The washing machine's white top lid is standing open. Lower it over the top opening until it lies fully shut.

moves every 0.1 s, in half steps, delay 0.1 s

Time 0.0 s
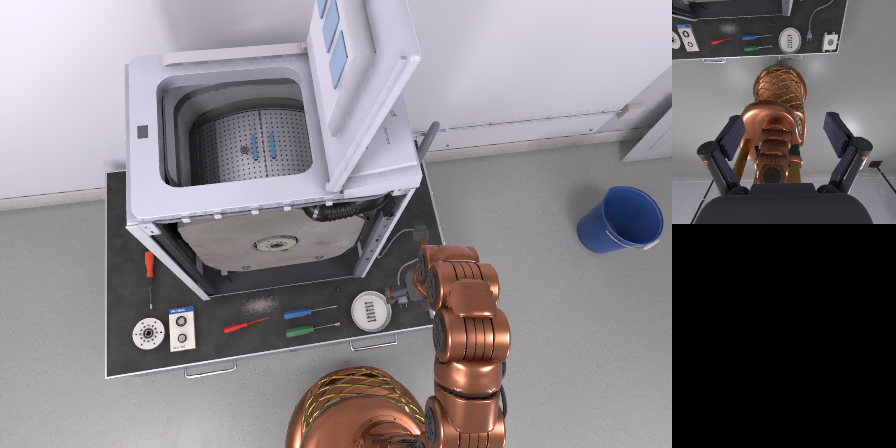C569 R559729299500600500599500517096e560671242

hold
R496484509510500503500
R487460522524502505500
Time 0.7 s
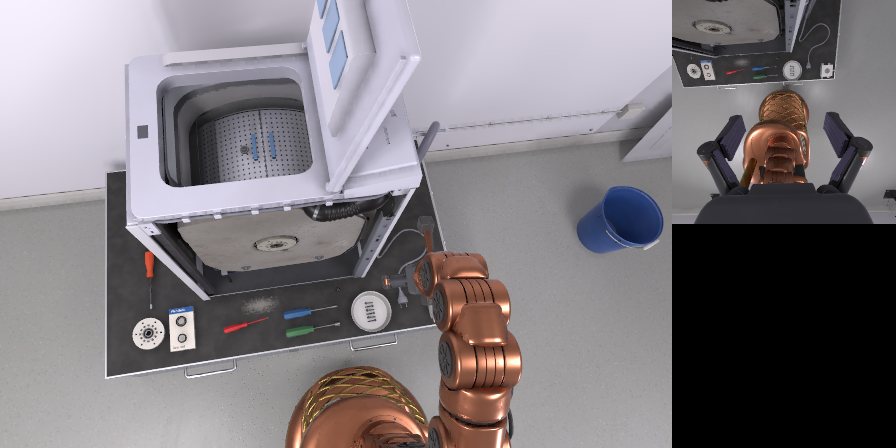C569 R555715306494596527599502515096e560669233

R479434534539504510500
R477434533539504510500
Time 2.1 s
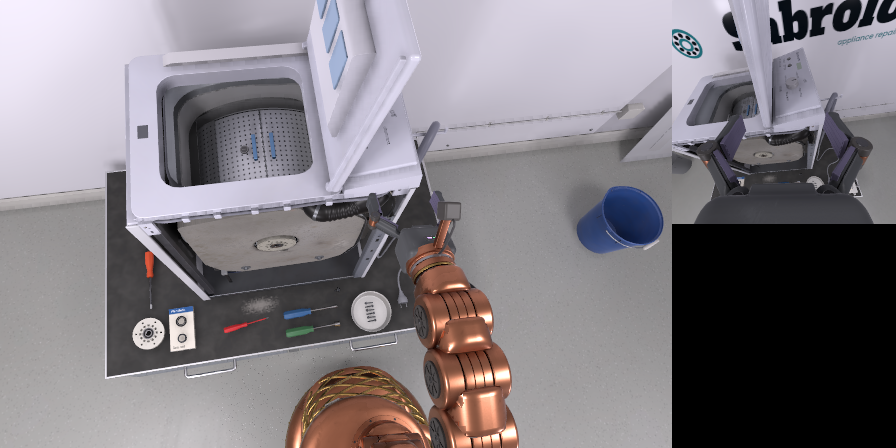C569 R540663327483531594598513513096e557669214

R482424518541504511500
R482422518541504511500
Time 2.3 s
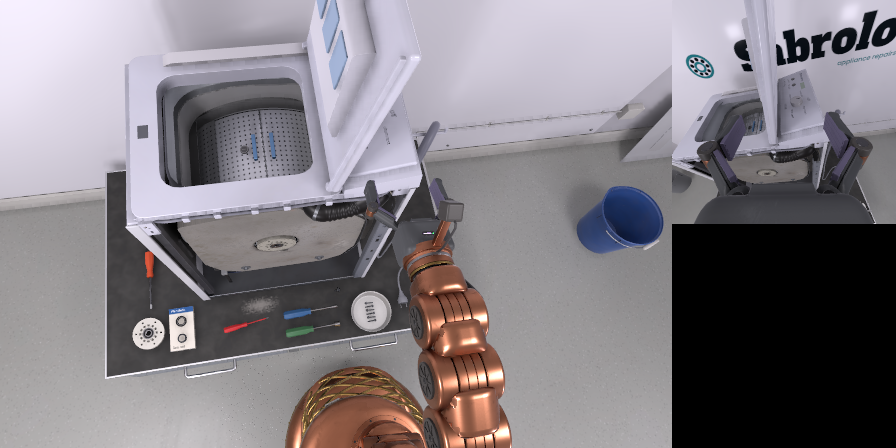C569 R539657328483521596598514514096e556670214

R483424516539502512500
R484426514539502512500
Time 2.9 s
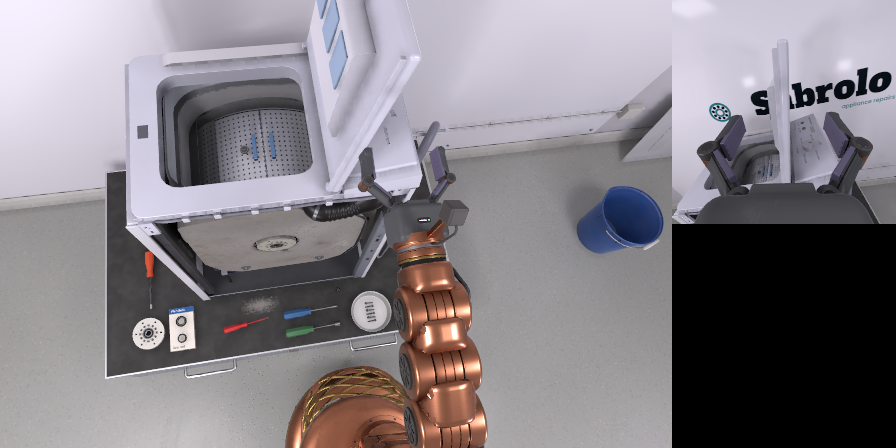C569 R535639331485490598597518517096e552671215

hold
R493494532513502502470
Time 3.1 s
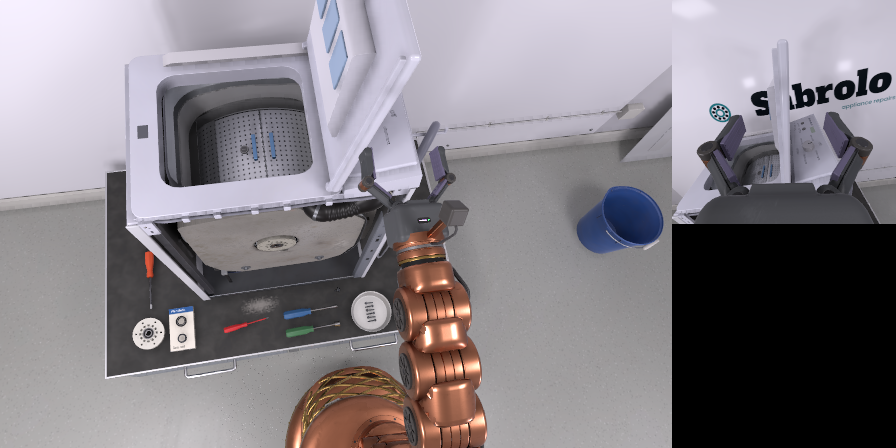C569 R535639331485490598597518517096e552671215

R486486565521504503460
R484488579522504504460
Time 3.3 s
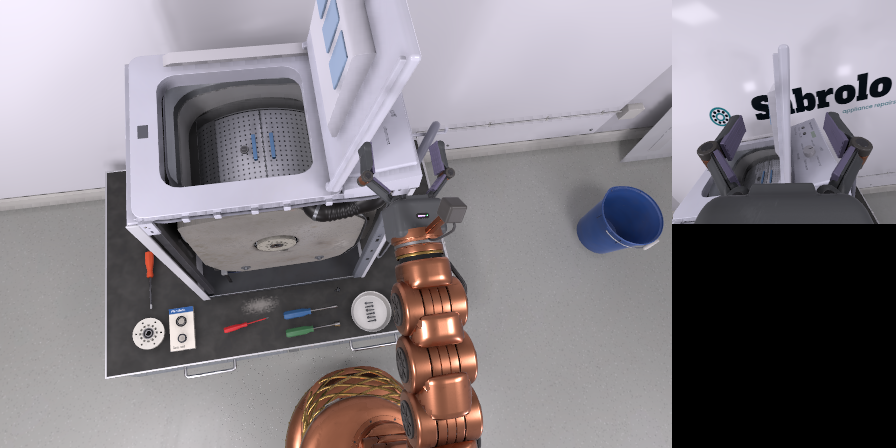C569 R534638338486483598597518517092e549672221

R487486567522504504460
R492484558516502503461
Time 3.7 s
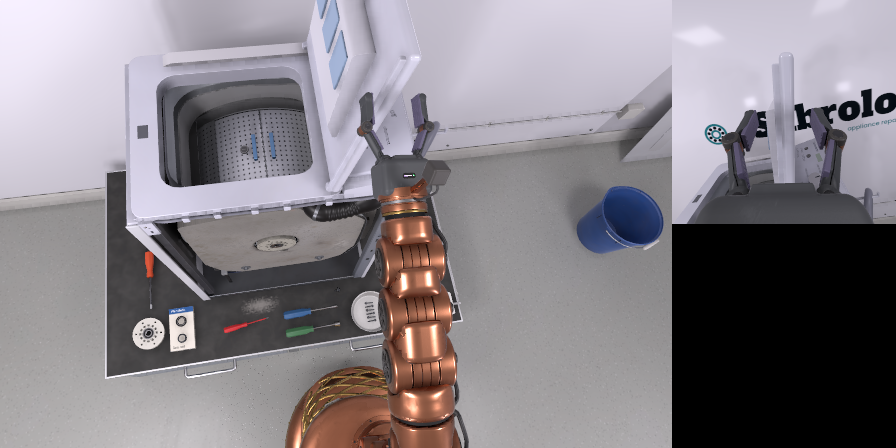C569 R532635349488473596597518517063e546673231

R495492533504500500460
R498496521503500499460
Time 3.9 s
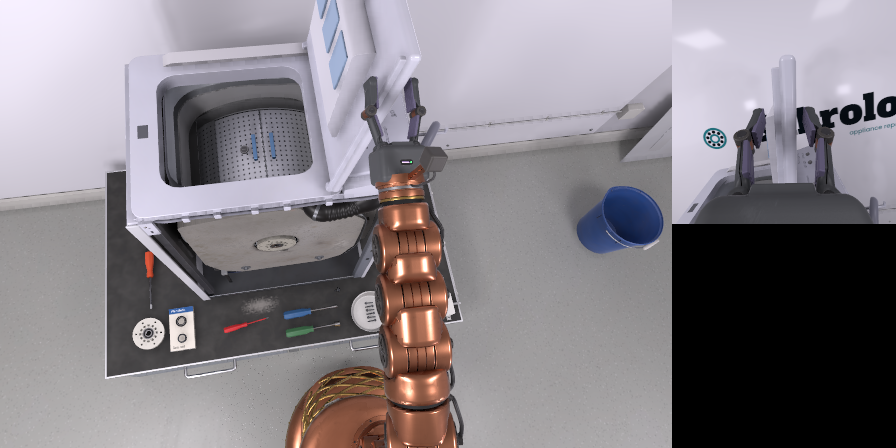C569 R531634354489471595597518517040e545673238

R490498506502500496460
R463496493502500487500
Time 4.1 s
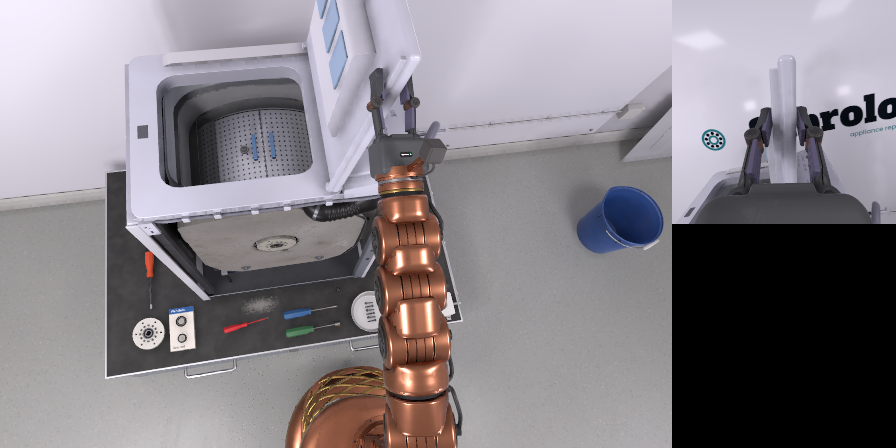C569 R531634355489471595597517517027e544674239

R428492487505500476500
R400494482507498468500
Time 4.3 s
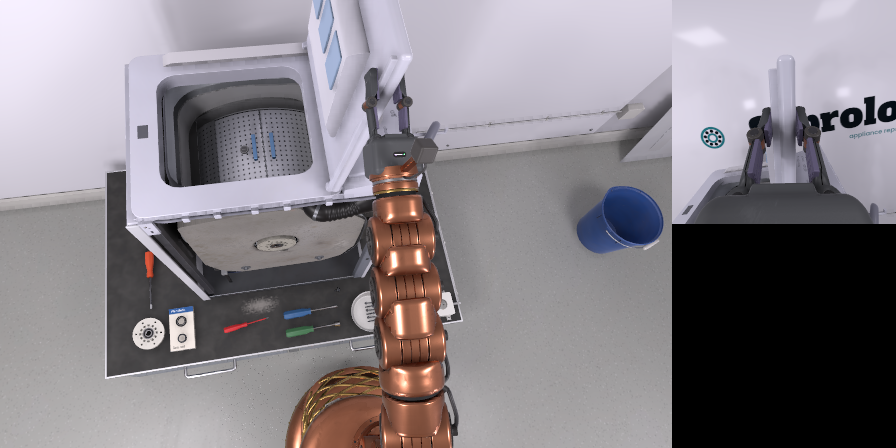C569 R526633354488471595598512516026e543674239

R390500479507498463500
R386508478506498461500
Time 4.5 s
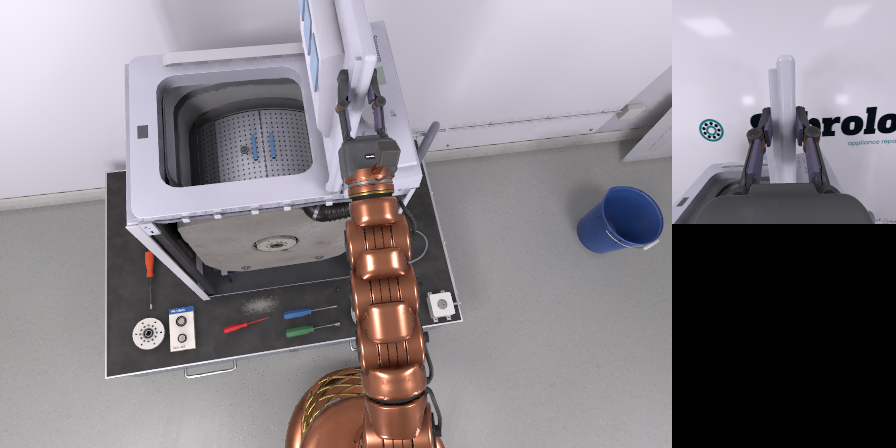C569 R516632353484470594599499516026e537674239

R384518477507498459500
R386526478507498459500
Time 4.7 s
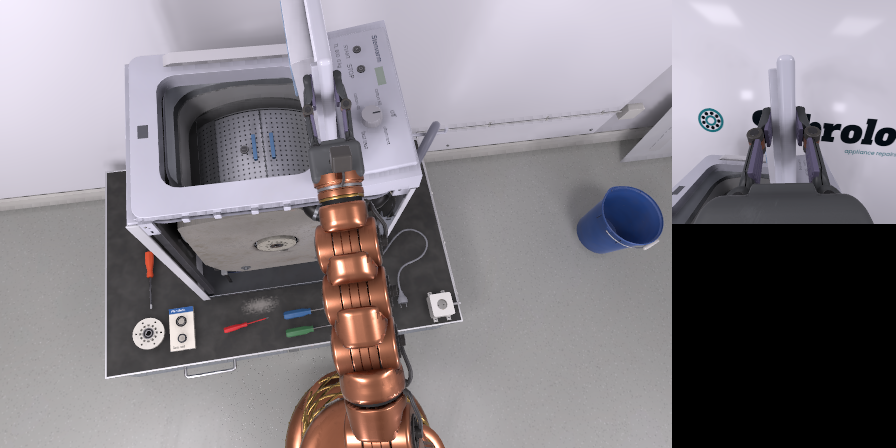C569 R501633350479471593597481516026e528677238

R390534479506498461500
R394542479506498461500
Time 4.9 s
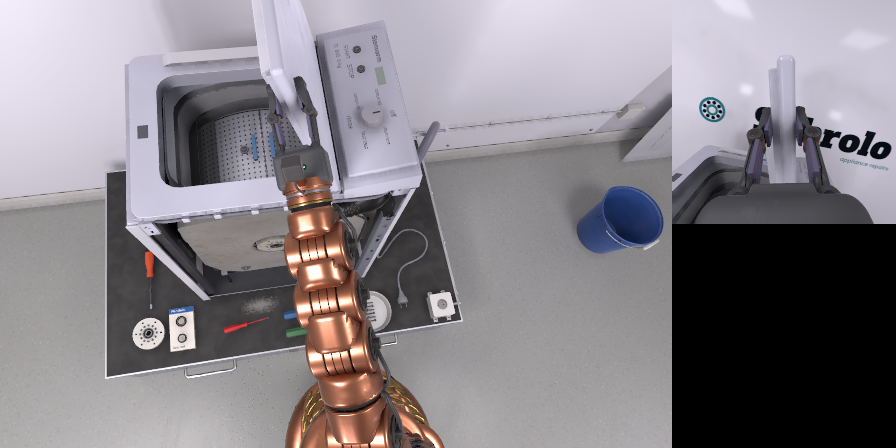C569 R489636348475472593593466515026e523679238

R397550478506498461500
R401558480504498460500
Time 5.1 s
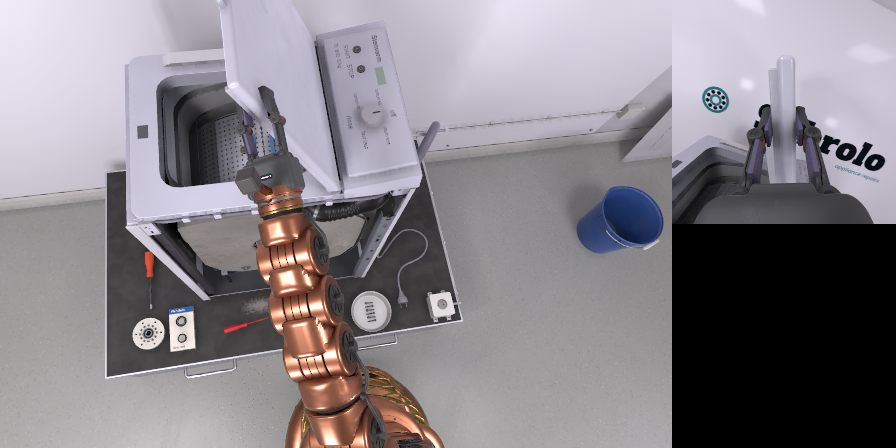C569 R478641346471473592587453514026e517682237

R407566481504498460510
R413572482504498460506
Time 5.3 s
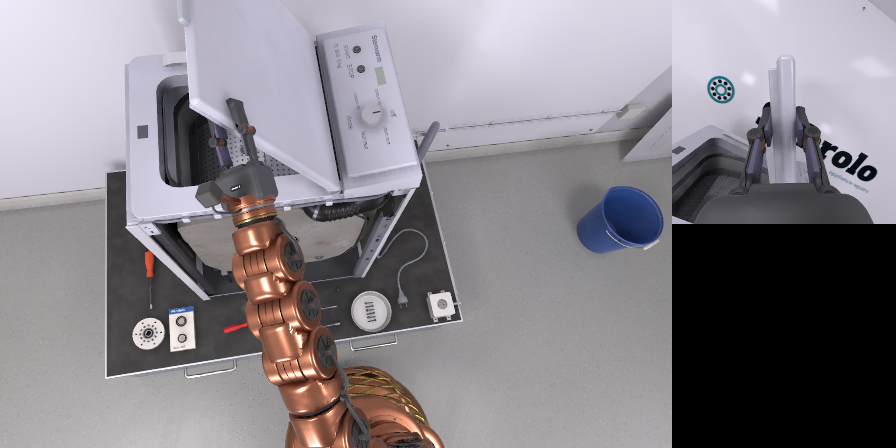C569 R470646345468474591582443513026e515684236

R419574483503498462513
R429572485501496462500
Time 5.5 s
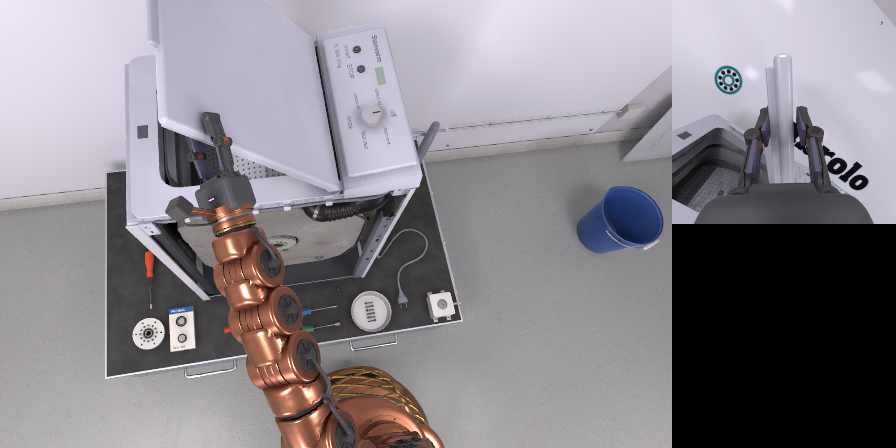C569 R459656343464478591570430511034e508688235

R441566489497492461512
R452558490492488463500
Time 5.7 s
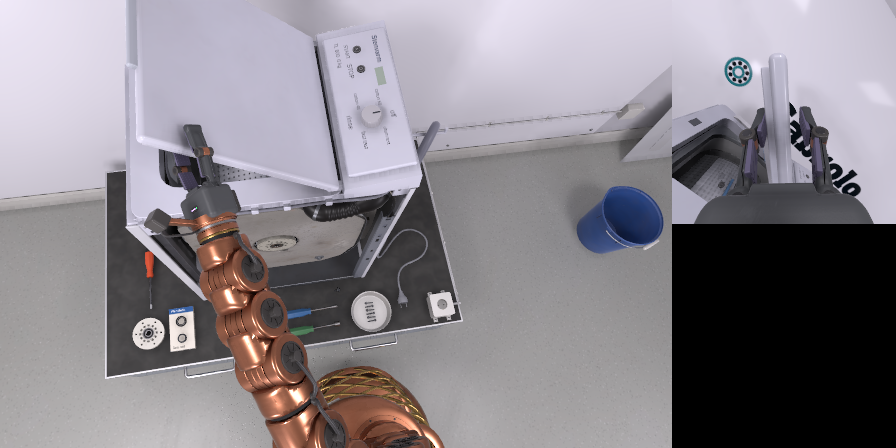C569 R452663342459484590559421513045e507689235

R457556492487486463508
R463552493484486463500
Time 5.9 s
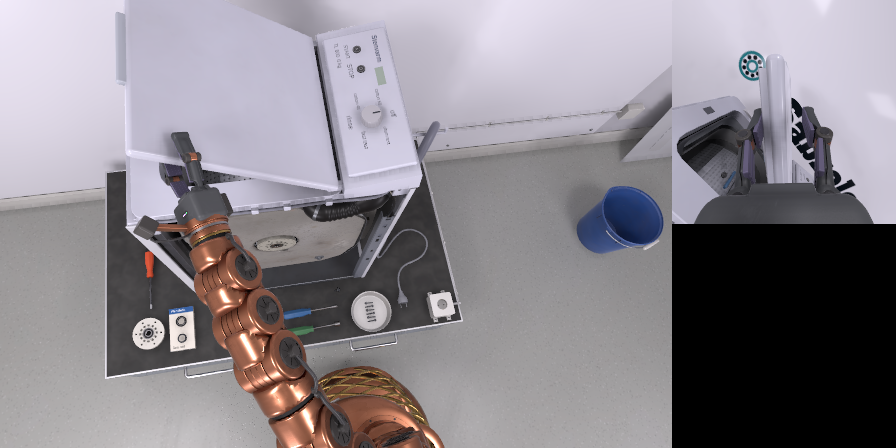C569 R448667341455491589551416517048e508687236

R467554495482486464507
R470556498482488464500
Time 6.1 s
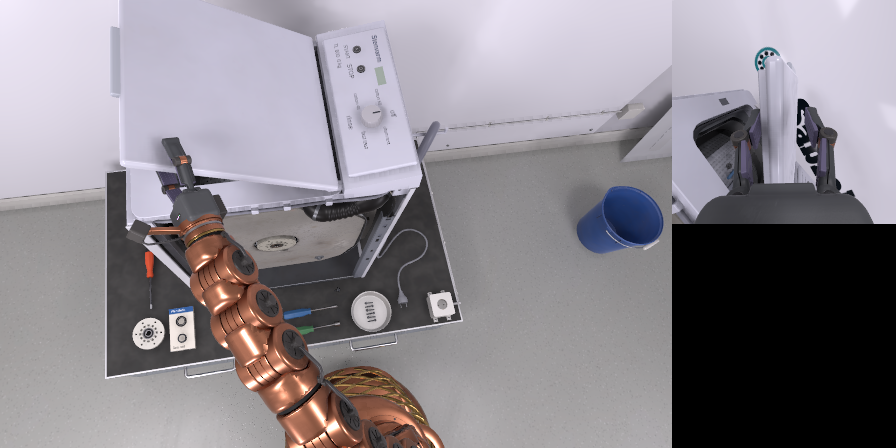C569 R444675341450505586536410526058e513683241

R471554499482488464504
R474552498481488466500
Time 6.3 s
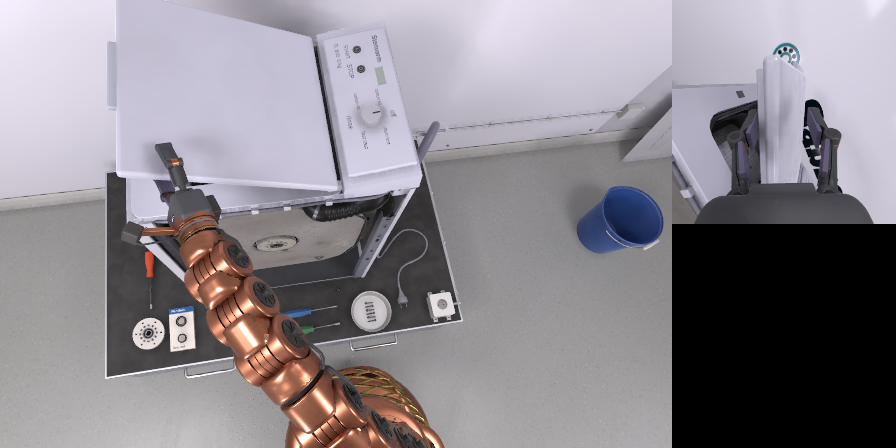C569 R440680341448517584523408533063e513682245

R473558500479490465500
R476560499481492466500
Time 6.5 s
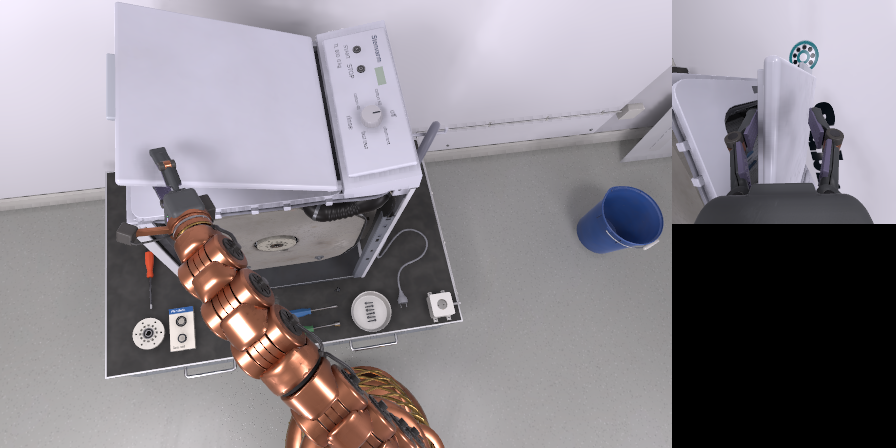C569 R438687341448530580510409540063e512682250

R479564498482494464500
R480566499484494465500
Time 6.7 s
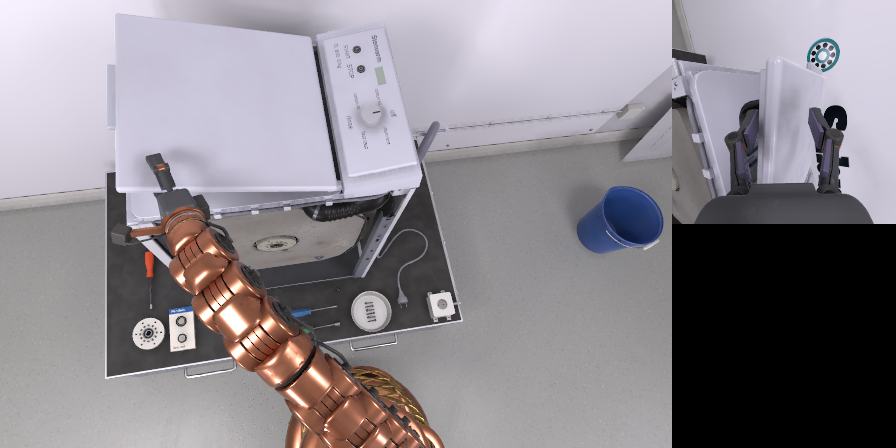C569 R435694341451542576497412547063e509683253

R486562497485496468500
R488554497488498474500
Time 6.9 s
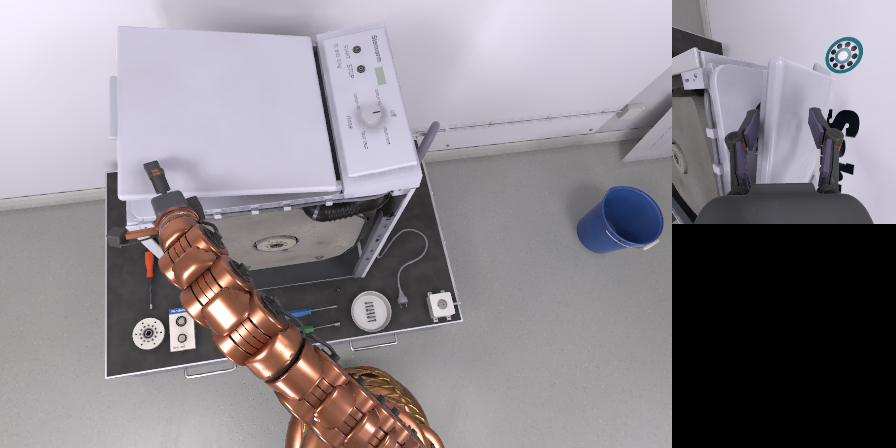C569 R434701341455552573486416552063e504685256

R493542492491500478500
R499522484495500484500
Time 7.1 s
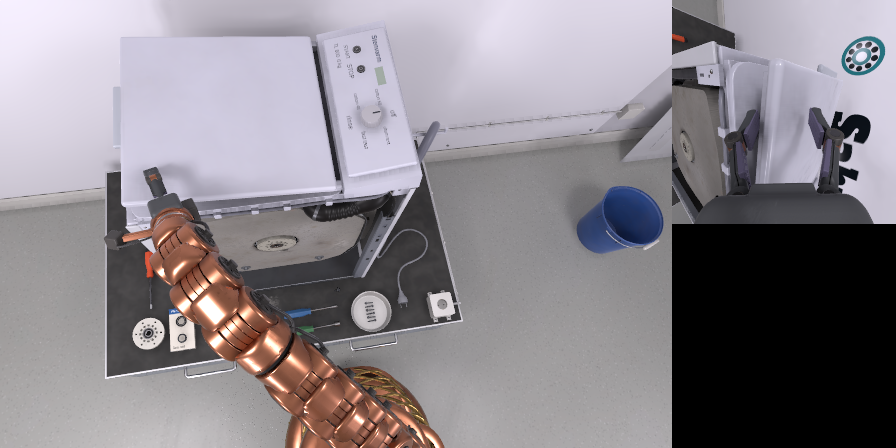C569 R433706340459558571479419555063e501687258

R502510479499500488500
R506500474
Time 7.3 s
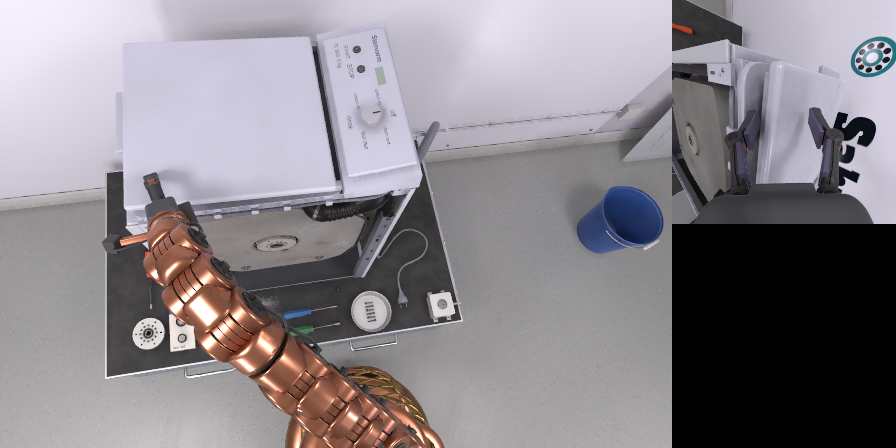C569 R432707339461560570476420555063e500687257

R509496473499500497503
R510494467
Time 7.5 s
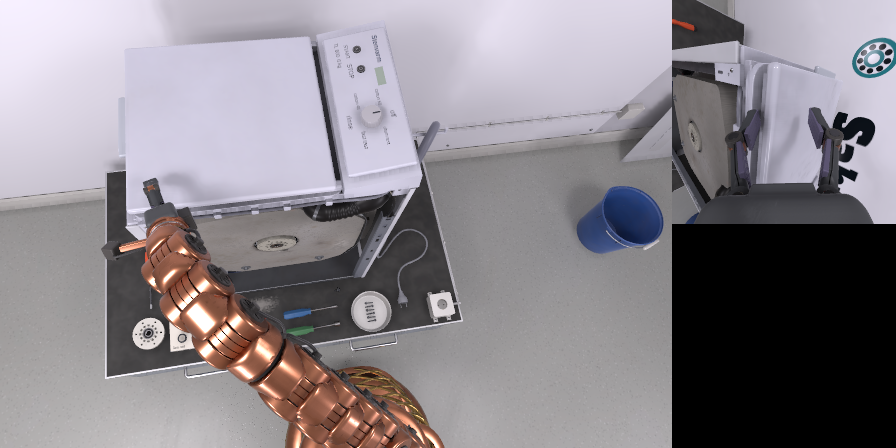C569 R433708335462560570475420555064e501686254

R512490461498500499531
R518480453
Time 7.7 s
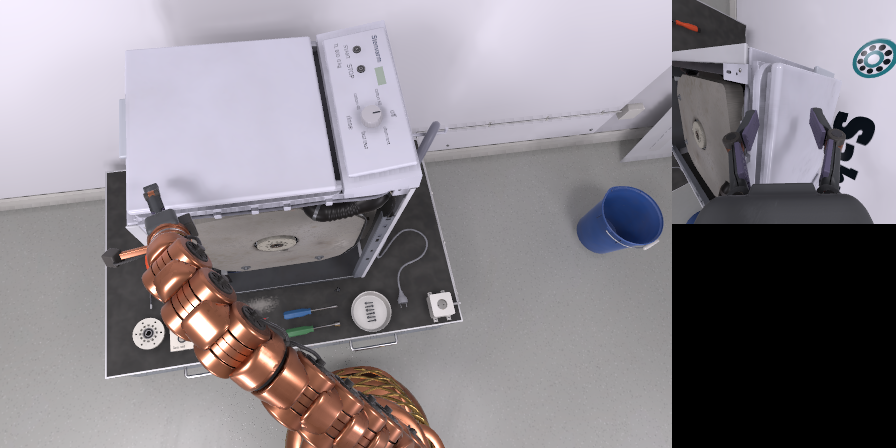C569 R434707331462560570475420555069e502685251

R529464445498500499527
R533452447
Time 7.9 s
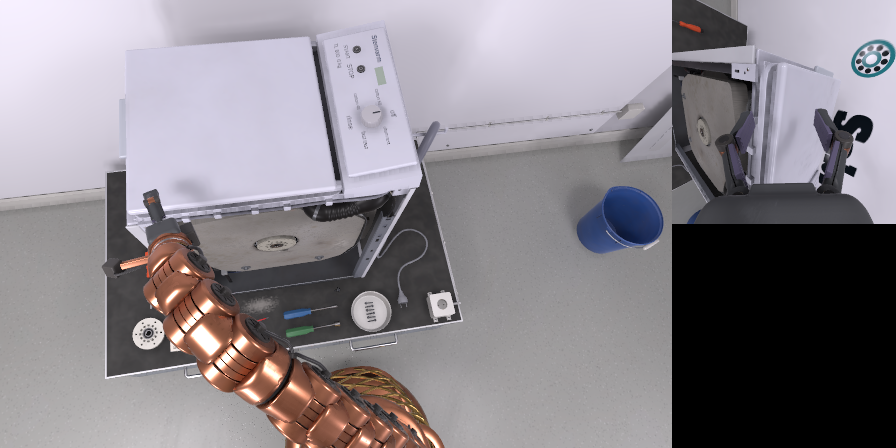C569 R436704327462560570475420555080e504683248

R531448459
R518464477
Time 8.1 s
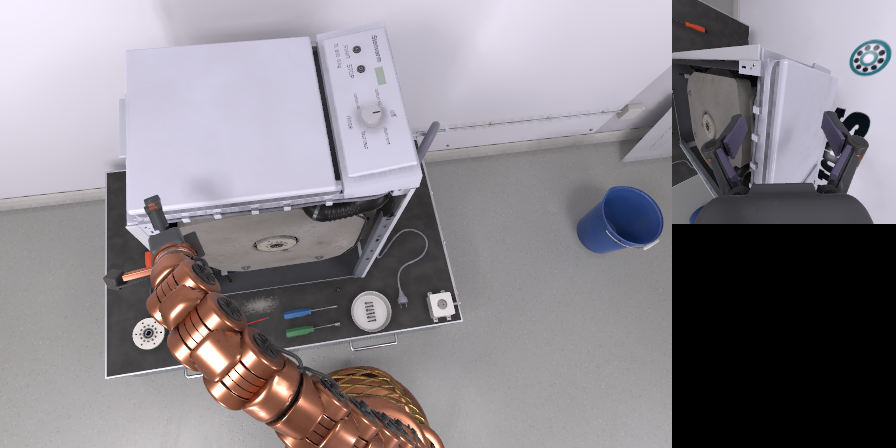C569 R440697321462561570475420555096e508679242

R506488492
hold
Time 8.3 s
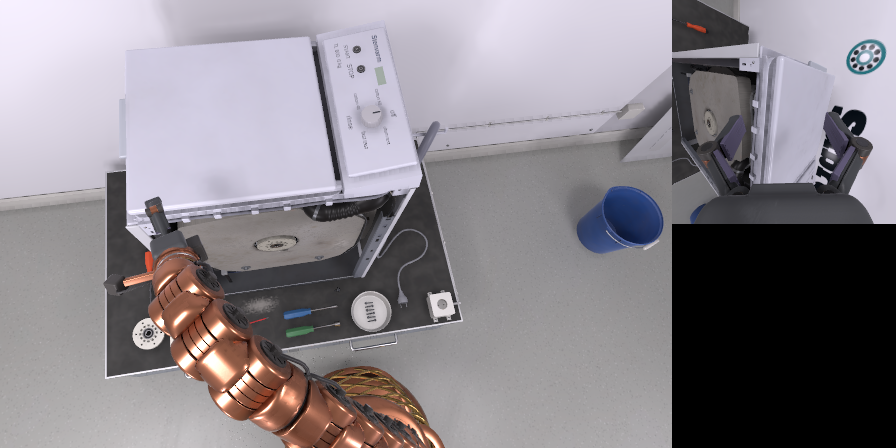C569 R441696320462561570474421556096e509679242

hold
hold
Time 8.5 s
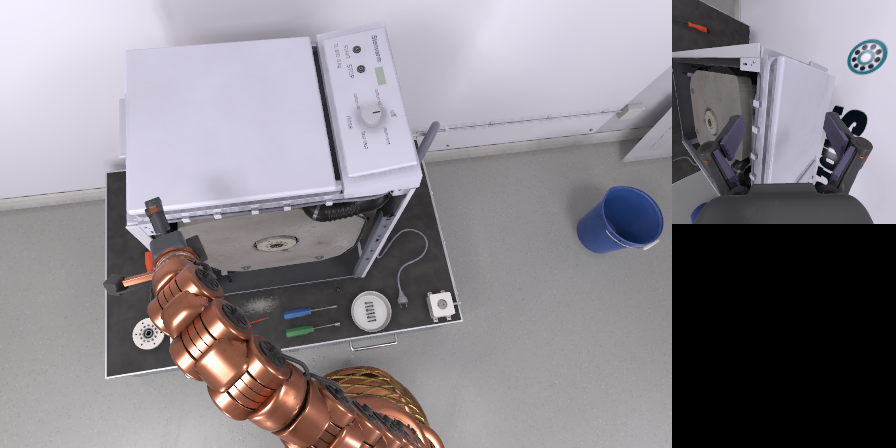C569 R441696320462561570474421556096e508679242

hold
hold
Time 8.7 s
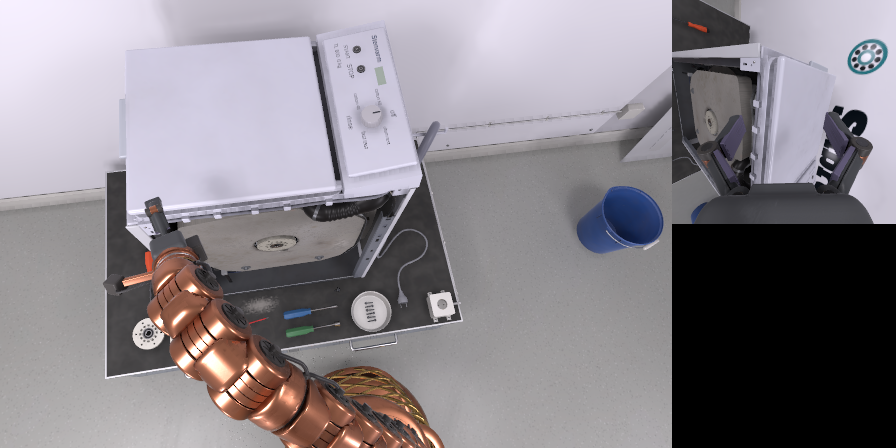C569 R441696320462561570474421556096e508679242

hold
hold
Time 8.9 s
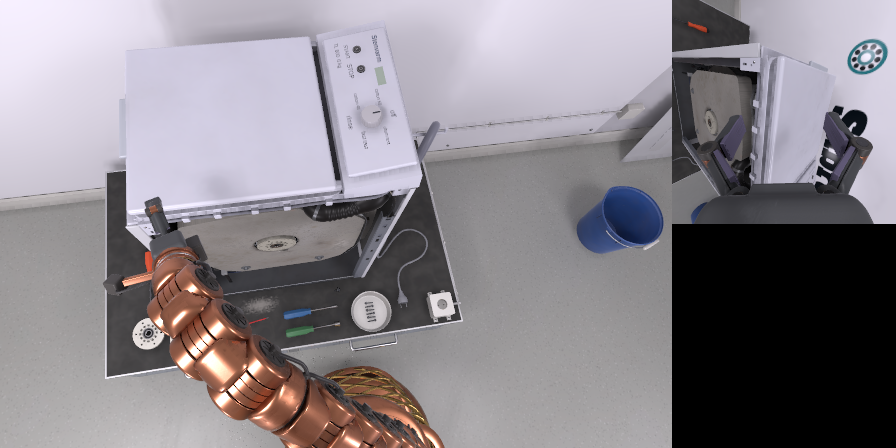C569 R441696320462561570474421556096e508679242

hold
hold
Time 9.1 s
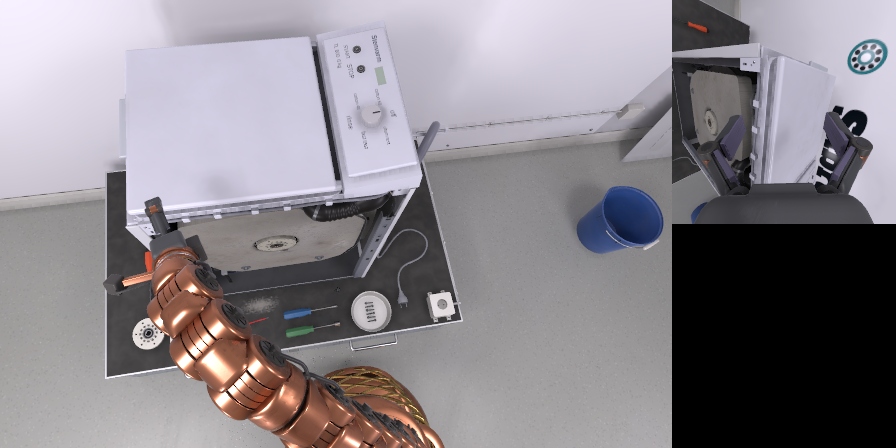C569 R441696320462561570474421556096e508679242

done
